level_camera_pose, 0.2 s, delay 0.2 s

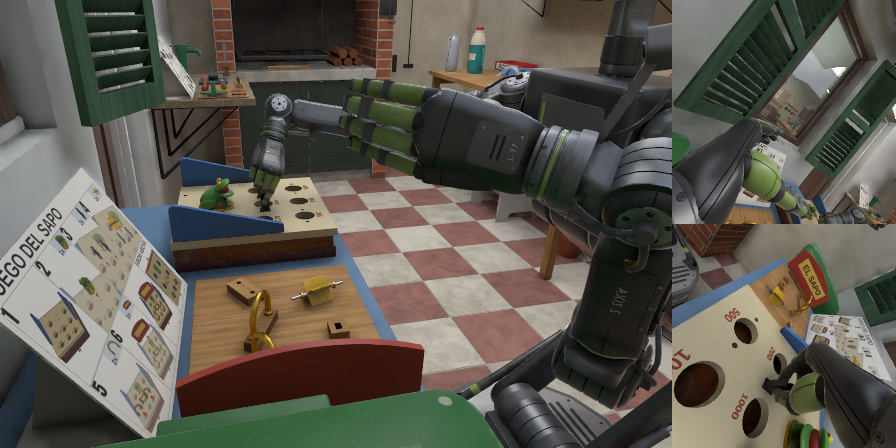R -169 417 1063, -32 94 -9, 20 -2 -98, 0, tips 15 36 124, 16 58 125, 7 45 63, -10 42 56, -22 42 51. L 71 88 470, -39 5 92, 89 29 36, 96, tips 15 12 123, 21 -106 124, 4 -106 125, -13 -107 122, -28 -104 102. Base. Camera 518, 0 41 91, 100 -1 0
R458604516468594491520498402000t500500500i500500500m500500500r500500500l500500500 L518522367461505592589529536096t500500500i500500500m500500500r500500500l500500500 B500500500

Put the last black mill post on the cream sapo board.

R458604516468594491520498402010t500490500i499510500m500500502r500499502l501499501
